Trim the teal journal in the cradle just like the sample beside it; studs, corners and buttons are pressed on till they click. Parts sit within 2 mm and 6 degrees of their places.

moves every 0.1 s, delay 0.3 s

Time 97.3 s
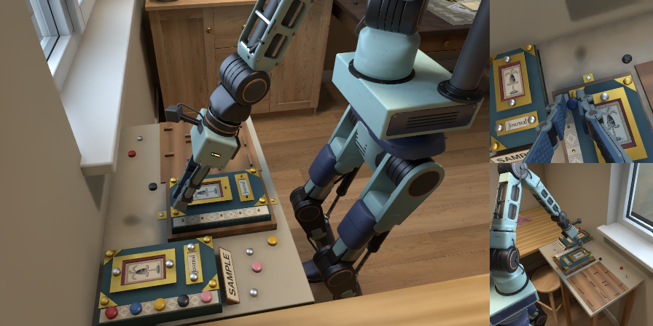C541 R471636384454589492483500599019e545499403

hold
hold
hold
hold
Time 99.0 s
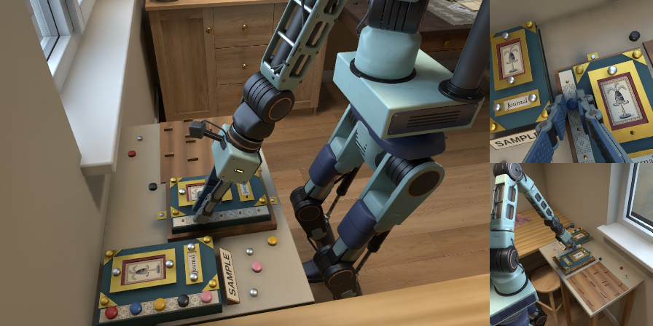C541 R478642382454588491483501599019e549503397

R500502500501500499510
R500501500500500499508
hold
hold
R500498499
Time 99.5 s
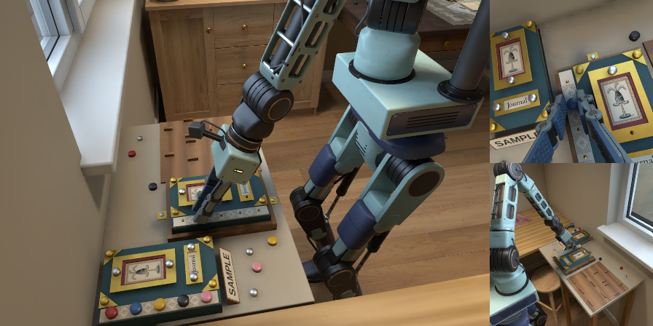C541 R478642382454589492483500599019e550502397

R501493498
R503488496501499500500
R510486488502497496500
R517486476503495491497
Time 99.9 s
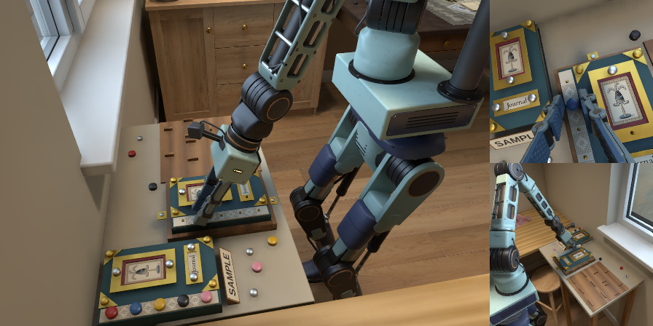C541 R478642382455589492483501599027e549502397

R523491466504494488500
R528497460505492486500
R531501456505491485500
R531501457505491484500
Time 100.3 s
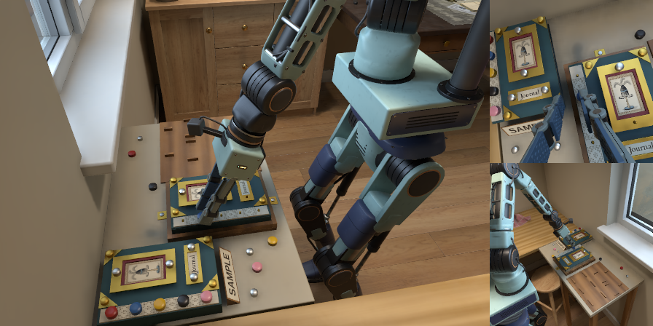C541 R482636376461592492479500598026e553498399

R531503458505491484500
R529507460504492485500
R520519472503495489500
R512528483501497494500
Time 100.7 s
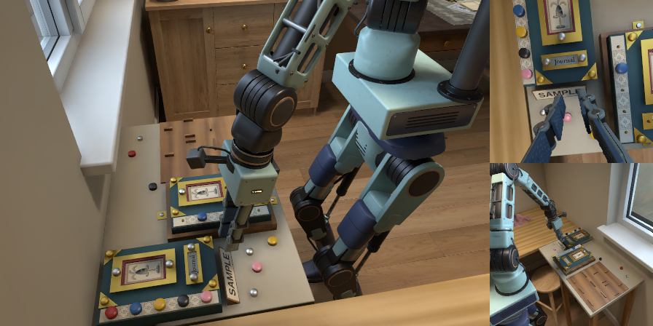C541 R495636358483598496467498594024e553501396

R506526492
R502518498
R500508500499500500500
hold
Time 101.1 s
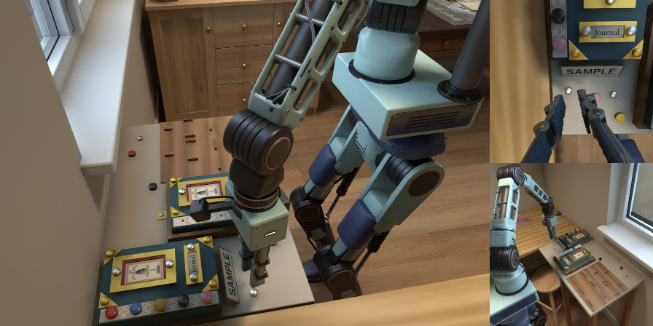C541 R504643345499600500458499591024e548511389

R500500500
hold
hold
R500503500
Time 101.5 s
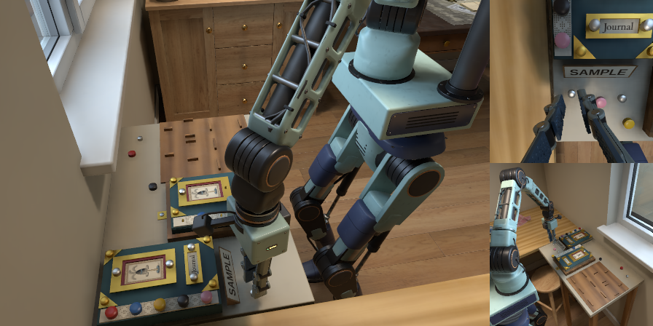C541 R504648344500600499458500591024e546514388

R500506500
R499510500
R499513500
R500512500
R500507500
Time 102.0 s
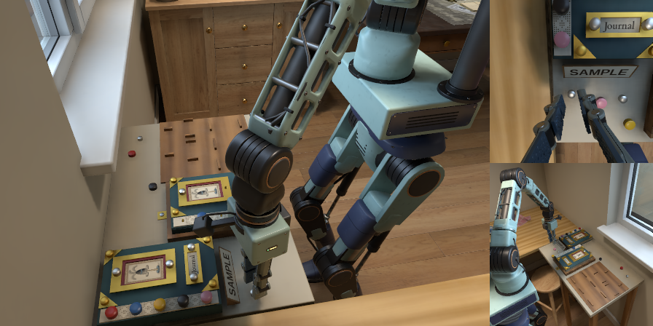C541 R505649344500600499458500591024e546514388

hold
hold
R500501500500500500476
hold
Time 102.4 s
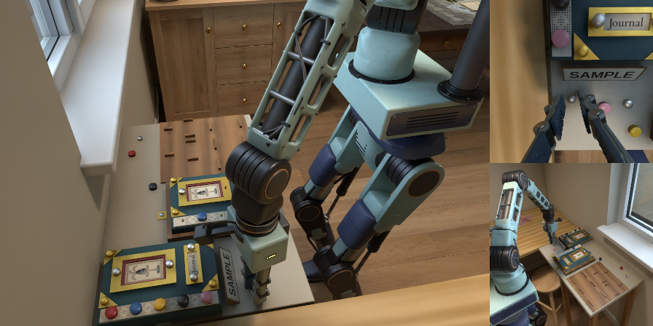C541 R504653344500600499458500591024e545517386

hold
hold
hold
hold
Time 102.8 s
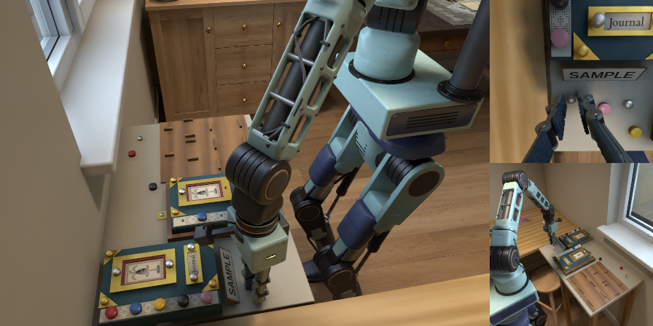C541 R504654344500600499458500591015e545518386

R500499500
R500494500
R500487500
R500475501
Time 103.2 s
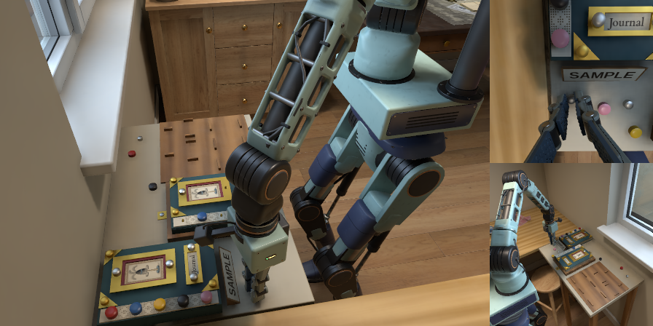C541 R504654344500600499458500591013e545518386

R500465504
R499465517
R498472531
R497484542e502476523
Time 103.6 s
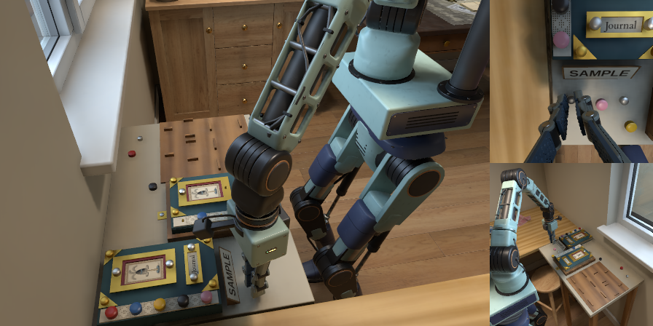C541 R504648344499600499458500591013e546514388

R496495548e498482521
R496500550
R496500551
R497500551
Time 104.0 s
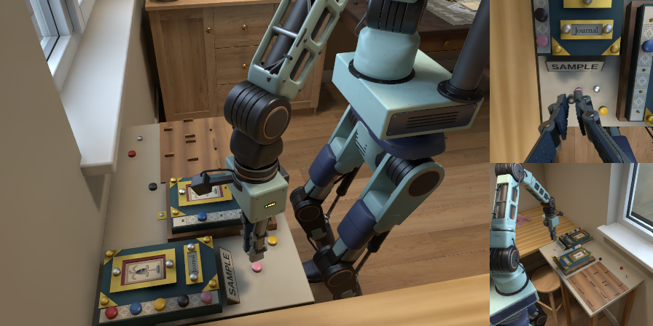C541 R504636356499600499458501591013e548502398

R497500549
R497502546
R497504540
R499507526
